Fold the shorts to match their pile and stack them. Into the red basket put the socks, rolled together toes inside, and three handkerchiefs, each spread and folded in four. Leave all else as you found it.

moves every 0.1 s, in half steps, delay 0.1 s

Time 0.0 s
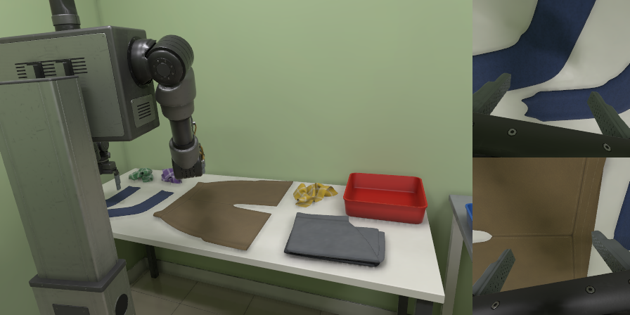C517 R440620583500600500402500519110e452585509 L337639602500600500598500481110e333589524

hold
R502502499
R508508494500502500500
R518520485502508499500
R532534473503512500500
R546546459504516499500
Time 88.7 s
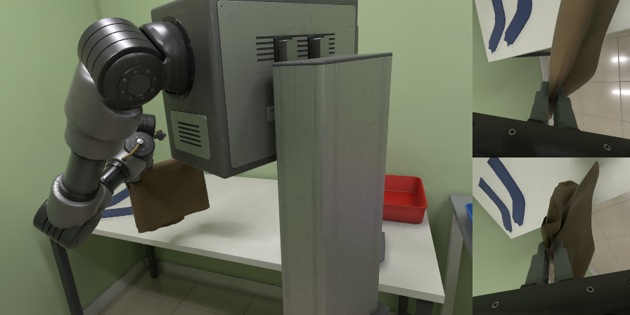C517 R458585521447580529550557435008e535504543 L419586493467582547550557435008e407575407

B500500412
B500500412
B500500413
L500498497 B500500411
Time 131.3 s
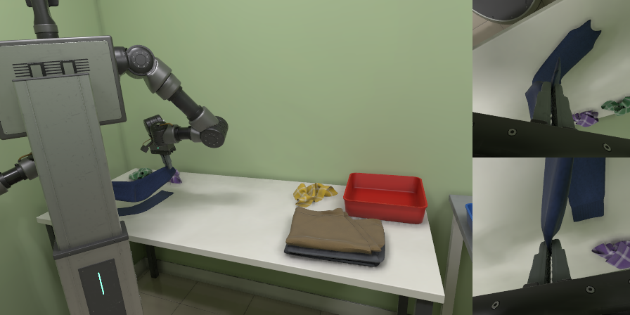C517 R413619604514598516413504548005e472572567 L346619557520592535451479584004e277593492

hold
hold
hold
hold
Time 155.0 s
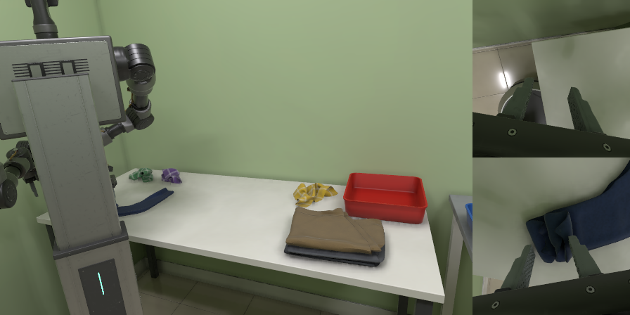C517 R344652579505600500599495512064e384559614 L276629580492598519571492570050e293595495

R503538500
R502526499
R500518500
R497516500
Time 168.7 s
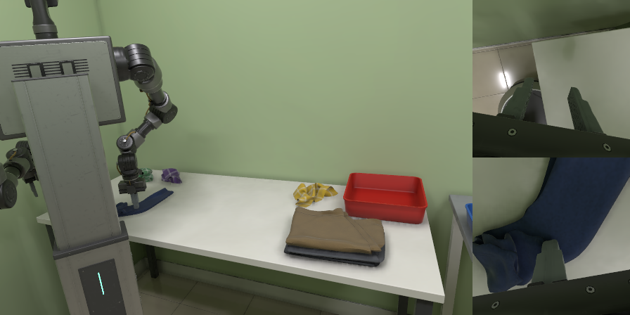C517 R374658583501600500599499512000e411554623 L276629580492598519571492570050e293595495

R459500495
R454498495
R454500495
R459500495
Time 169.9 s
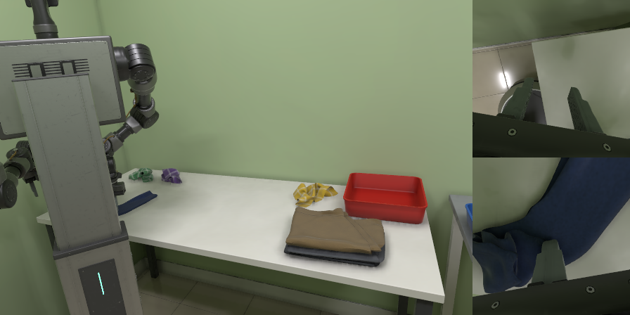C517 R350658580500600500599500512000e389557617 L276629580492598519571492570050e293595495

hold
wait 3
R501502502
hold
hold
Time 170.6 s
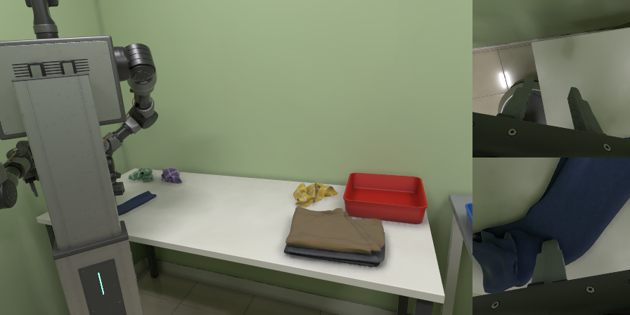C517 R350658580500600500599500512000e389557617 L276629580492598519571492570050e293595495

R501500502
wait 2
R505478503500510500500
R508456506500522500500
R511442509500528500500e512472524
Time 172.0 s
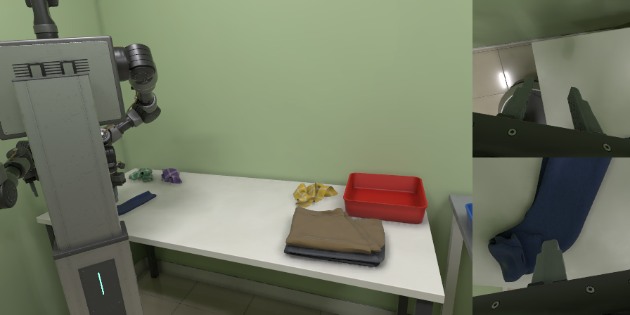C517 R353647582500600500600500490000e393552622 L276629580492598519571492570050e293595495

R518490524500538500540
R519492523500538500540
R519492523500538500540
R518490524500538500540
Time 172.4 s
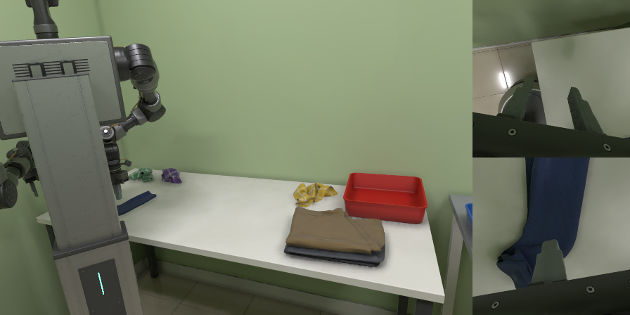C517 R356645586500600500595500468000e397551624 L276629580492598519571492570050e293595495

R516490523500538500540
R518490521500538500540
R518492521500538500530
R519492523500538500500
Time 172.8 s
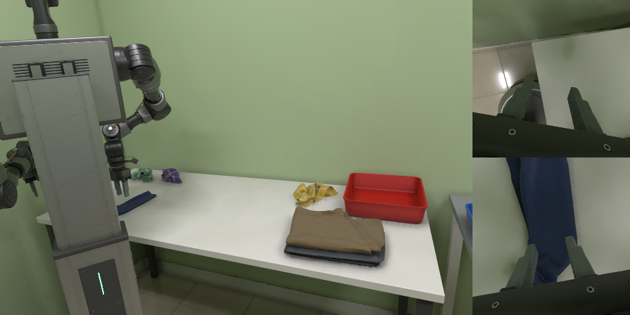C517 R360643591500600500581500442055e405550626 L276629580492598519571492570050e293595495

R518492524500538500500
R518490524500538500500
R516490523500538500500e525488508
R518490521500538500500
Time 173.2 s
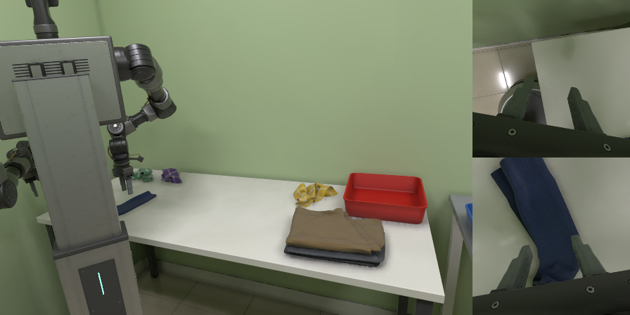C517 R363641596500600500566500425056e410549627 L276629580492598519571492570050e293595495

R519492523499538498500
R518492524500538500500
R516496526500538500500
R516500526500540500500
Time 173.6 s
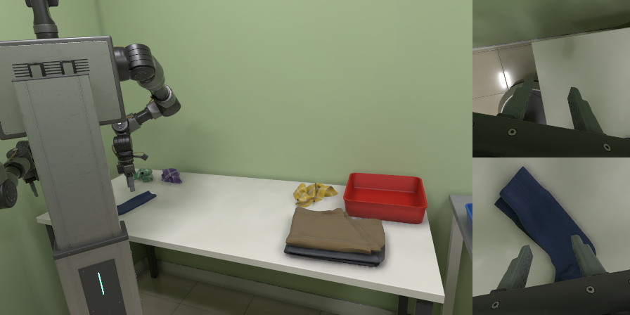C517 R367640601500600500541500409056e417547628 L276629580492598519571492570050e293595495

R518506527500542500500
R516506528500542500500
R518506527500540500500
R516504526500540500500
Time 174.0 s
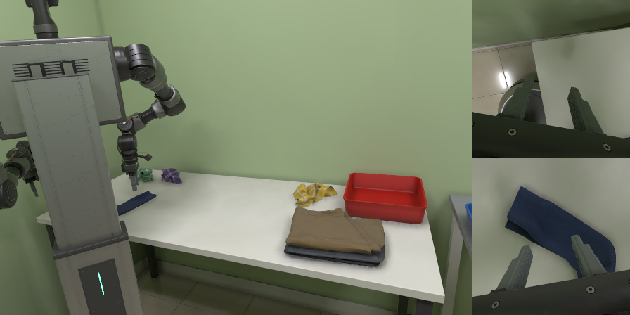C517 R370641606500600500514500401056e422547627 L276629580492598519571492570050e293595495

R518506527500542500500
R516506528500542500500e518494500
R516506528500542500500
R516504528500542500500
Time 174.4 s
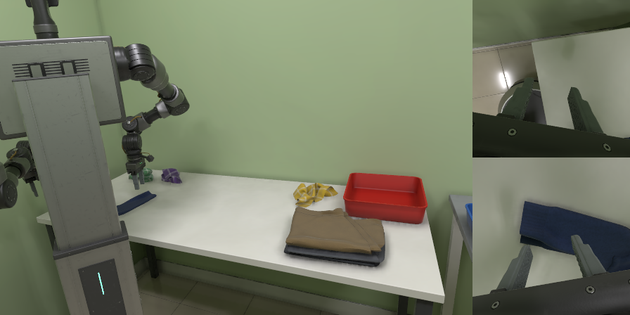C517 R373642612500600500485500401056e427546627 L276629580492598519571492570050e293595495

R516504528500542500500
R516504528500540500500
R518506527500540500500
R515506524500538500500
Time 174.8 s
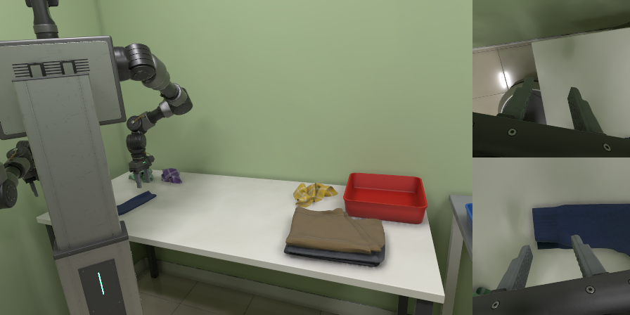C517 R377643617500600500458500409056e431546626 L276629580492598519571492570050e293595495

R510502515500526500500
R504500507
hold
hold
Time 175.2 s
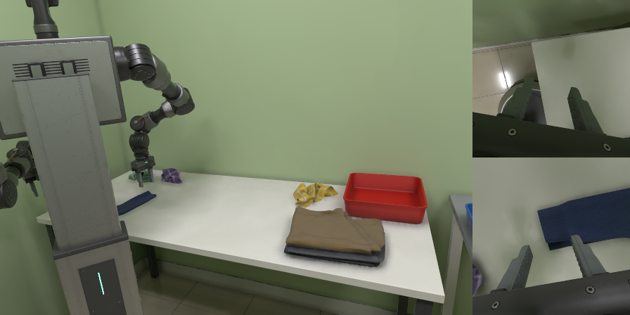C517 R378643619500600500447500415056e433547626 L276629580492598519571492570050e293595495

hold
R508538494497500503490
R515572490493500504500
R515574490493500504500
R506550498
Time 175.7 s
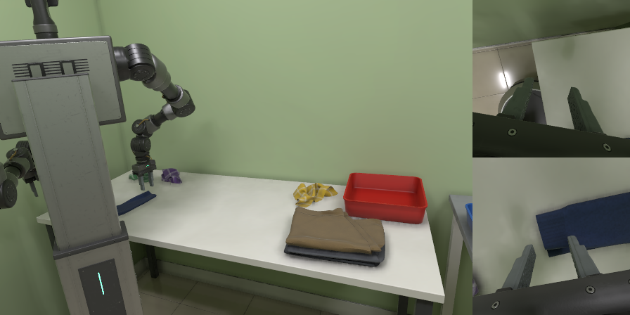C517 R380652618499600496447496415046e434552623 L276629580492598519571492570050e293595495

R502532499
R502528499
R499518498
hold
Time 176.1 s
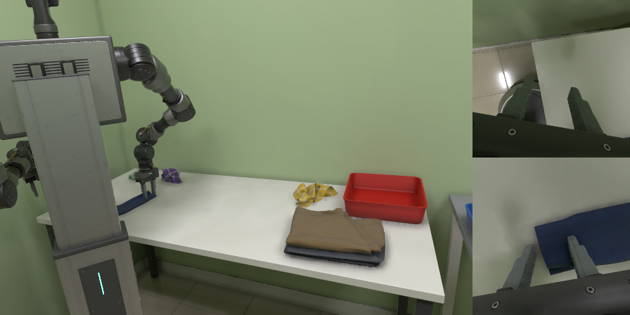C517 R380658618498600496448495415046e433554621 L276629580492598519571492570050e293595495

hold
hold
hold
R495504494502500499486e494498502
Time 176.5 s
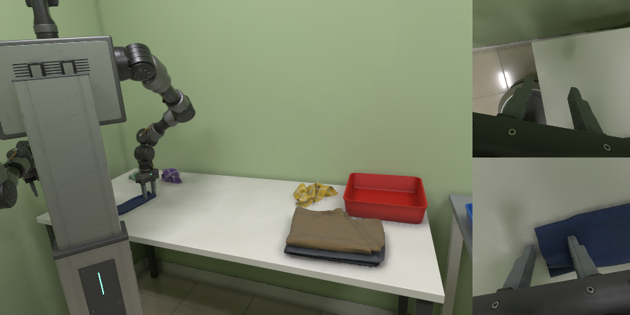C517 R380659618497600496448495415046e433554621 L276629580492598519571492570050e293595495

R493504488
hold
R500504497500500500497
R502504499500500500500
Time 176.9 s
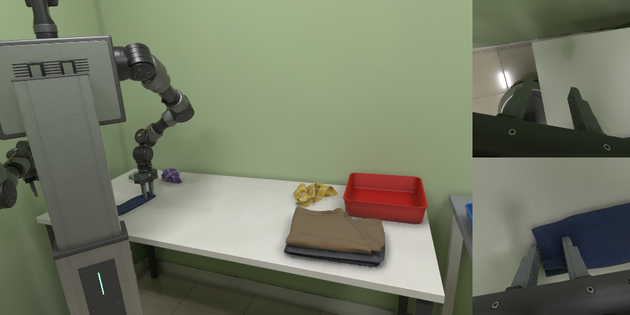C517 R379659616498600496448495415030e432554621 L276629580492598519571492570050e293595495

hold
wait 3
R498504494500500500490
R494504490500500500490
R494504490502500499490
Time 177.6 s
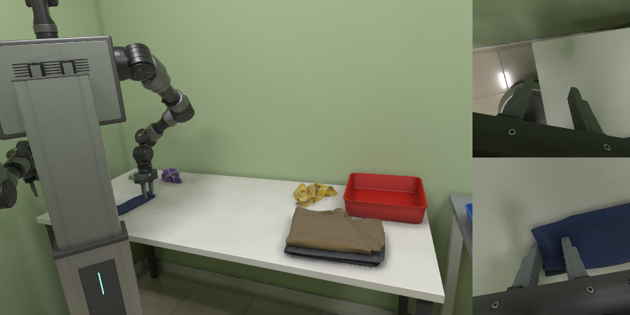C517 R379659616497600496448495415030e432554621 L276629580492598519571492570050e293595495

R499504496502500499497
hold
hold
hold
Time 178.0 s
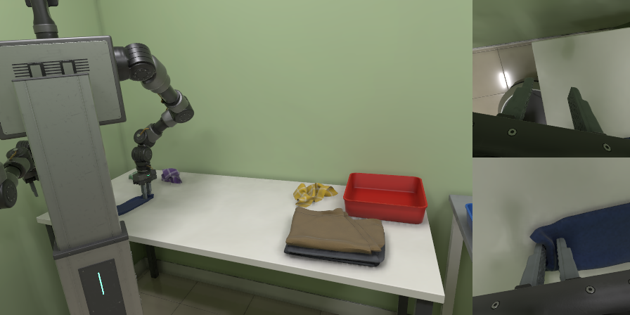C517 R378659615497600496448495415017e431555621 L276629580492598519571492570050e293595495

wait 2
R499504496500500500491
R497502490500500500491
R497502490500500500491
hold
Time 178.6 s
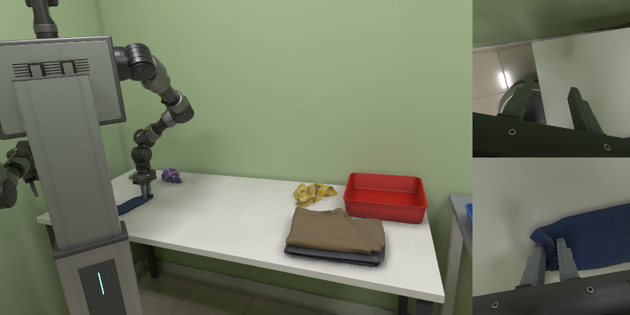C517 R377659614497600496448495415008e431555621 L276629580492598519571492570050e293595495

hold
R500504500
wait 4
R494470500506494495500
R487438497514486491500
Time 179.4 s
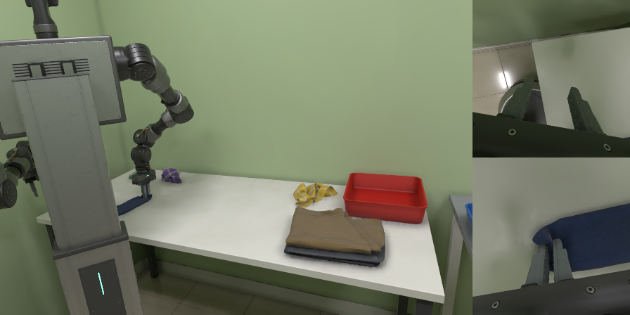C517 R377659614497600496448495415008e431555621 L276629580492598519571492570050e293595495

R480416498519482489495
R480414498519480489500e455466530
R482424500519476492500e450458534
R483436501517472496500e450452534
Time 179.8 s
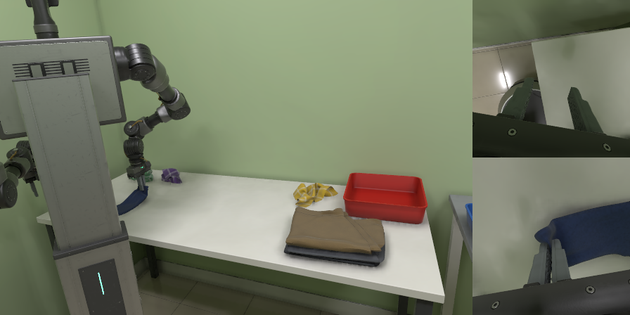C517 R374645613503600507457507410004e426550625 L276629580492598519571492570050e293595495

R483444501517472499500e450450531
R484446503517472499500e448448528
R484446500516472497500e441446526
R482446500516470497500e437444524
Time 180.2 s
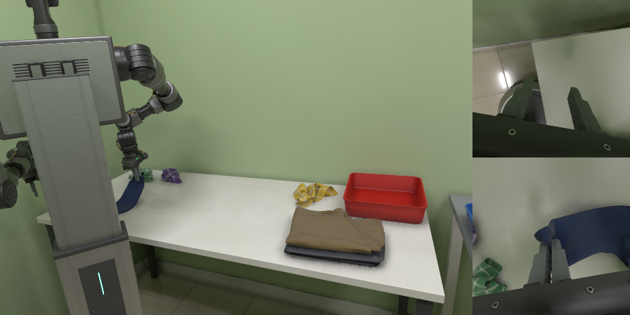C517 R371632614501598521477520405004e414538632 L276629580492598519571492570050e293595495

R482446500516470497500e433444520
R482446500514472498500e432440515
R483446501514472498500e428436511
R484446500516472497500e419436506
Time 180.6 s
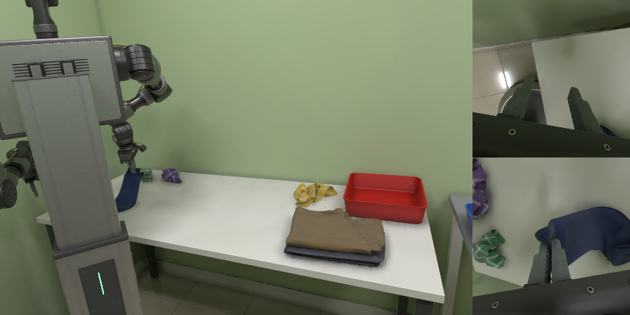C517 R367622613498596529494529405004e404530635 L276629580492598519571492570050e293595495

R482446500516472497500e415436498
R480444498516472497500e413436492
R480444498516470497500e410432487
R482446500516470500500e411428478
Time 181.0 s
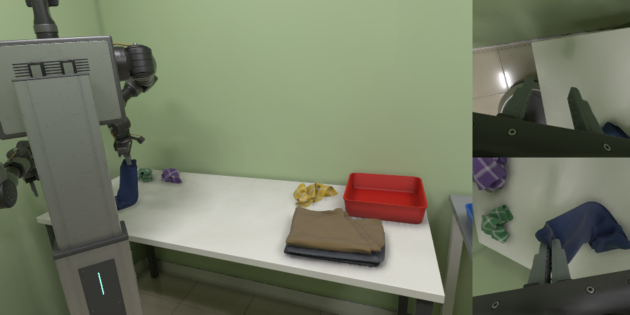C517 R364611613492592538513539409004e388517635 L276629580492598519571492570050e293595495

R481444508517470504500e428424482
R480440520515470508500e457418486 Le498500501
R478438524513470510500e492424499
R481440524512470511500e526440512
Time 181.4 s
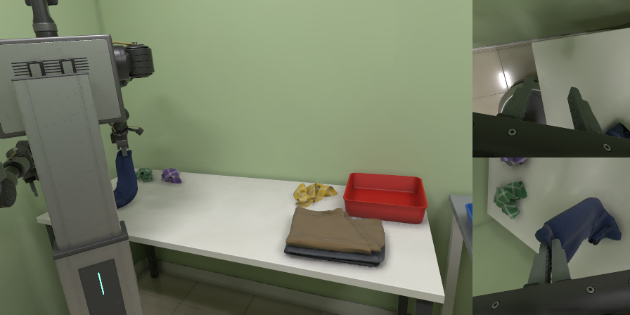C517 R359599616479586546531550419004e375498632 L276629580492598519571492570050e293595495

R479436525513468512500e560454525
R480438522514468514500e605478532
R478438521513468512500
R478438521513468512500
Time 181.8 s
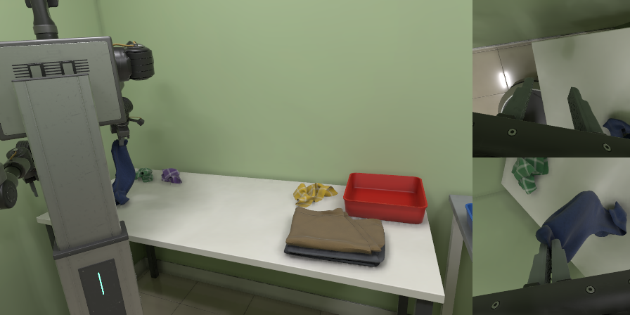C517 R355586620463580547543560432004e393492637 L276629580492598519571492570050e293595495

R480436522514468514500
R480434522514468514500
R480434522516468516500
R477434519516468516500
